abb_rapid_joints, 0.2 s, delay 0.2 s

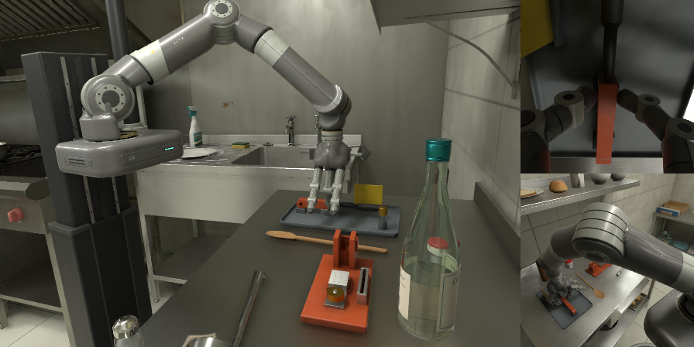R joints -62 55 -39 92 26 56 73, 548 336 47, 1 -3 -100, 17 -99 3, 20, tips 0 -24 175, 30 125 157, 0 20 178, -30 125 157. Torso joints 884. Camera 902 -577 389, -53 81 -25, 84 53 -5
MoveAbsJ [-62.4,55.5,-38.6,92.2,26.0,56.1,73.0], vmax, fine, tool0;
g_MoveTo 20.5;
Set_thumb [0.0,-23.8,175.3];
Set_index [30.3,124.6,156.8];
Set_middle [0.0,19.9,177.9];
Set_ring [-30.3,124.8,156.9];
Set_torso [883.7];

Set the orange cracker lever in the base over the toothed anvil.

MoveAbsJ [-62.4,55.4,-38.7,92.2,25.9,56.3,73.0], vmax, fine, tool0;
g_MoveTo 0.0;
Set_thumb [0.0,-8.7,170.6];
Set_index [30.3,119.6,161.3];
Set_middle [0.0,-3.9,168.2];
Set_ring [-30.3,121.3,159.4];
